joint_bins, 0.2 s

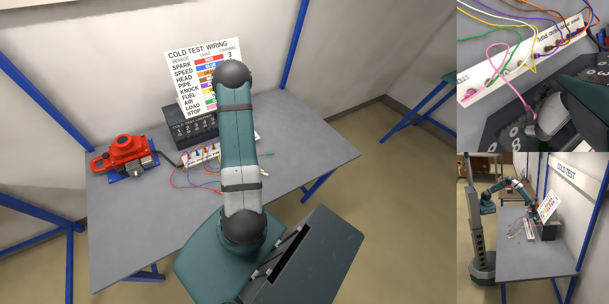R joints 40 47 91 25 -125, 511 -421 136, 12 -74 -66, 22 67 -71, 13, tips 19 27 106, 17 67 107, 7 44 68. Torso joints 747. Base. Head -46 54. Camera -8 120 850, 42 -42 -81, -71 -70 0

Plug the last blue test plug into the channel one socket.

126 108 143 138 126 33 127 129 129 128 127 128 128 128 131 128 128 128 128 128 128
